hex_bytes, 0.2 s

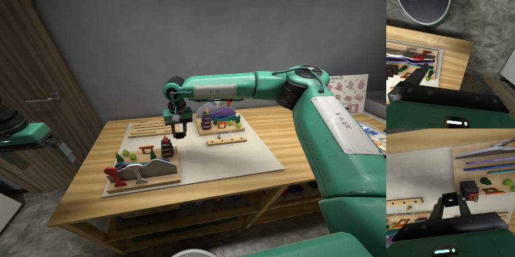R -60 386 432, 0 100 -1, -97 0 -24, 35. L -419 311 228, 0 100 0, -99 0 -16, 110. Base. Head -9 39. Camera 566, 0 63 77, 100 0 0

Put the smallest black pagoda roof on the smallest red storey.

7749D372A7EF7E987BCAD800800800800800800000800800800800800
